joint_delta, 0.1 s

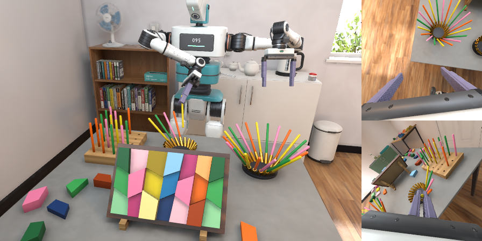R joints 97 -1 -114 111 -136 99 -2, 487 -3 194, 80 -17 -58, -56 -57 -60, 9. L joints 105 91 -85 119 -92 97 -133, 386 451 292, 24 9 -97, 34 -94 0, 128. Torso joints 378. Base. Camera 1652 271 598, -90 -21 -39, -24 97 1

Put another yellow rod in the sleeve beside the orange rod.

R489468462473495475532491 L499500499501499498500500 T501
